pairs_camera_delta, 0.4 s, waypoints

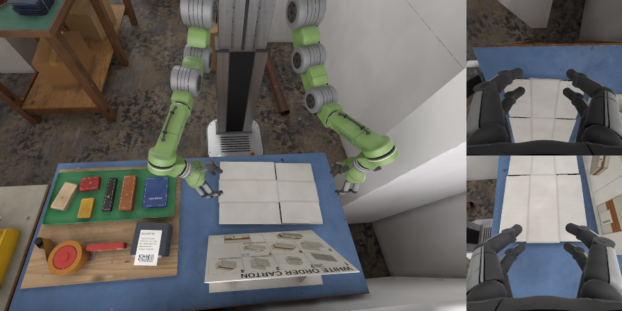R -65 104 834, 60 36 71, 3 88 -47, 69, tips 18 -43 147, 18 43 147, -18 42 147, -18 -42 147. L 431 104 874, -5 47 88, 4 88 -47, 69, tips 18 43 147, 18 -42 147, -18 -42 147, -18 42 147. Base. Camera 1713, 5 -47 -88

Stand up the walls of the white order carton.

R: position x=-2 y=+22 z=+44 rotation rx=-0.2 ry=-3.9 rz=+2.6 grip=+1 thumb thumb_x=+0 thumb_y=-1 thumb_z=+0 index index_x=+0 index_y=+0 index_z=+0 middle middle_x=+0 middle_y=+0 middle_z=+0 ring ring_x=+0 ring_y=+0 ring_z=+0 | L: position x=-7 y=+26 z=+38 rotation rx=-0.4 ry=-1.2 rz=+1.2 grip=+1 thumb thumb_x=+0 thumb_y=+0 thumb_z=-1 index index_x=+0 index_y=+0 index_z=+0 middle middle_x=+0 middle_y=+0 middle_z=+0 ring ring_x=+0 ring_y=+0 ring_z=+0 | base forward=+0 left=+0 turn_left=+0.0
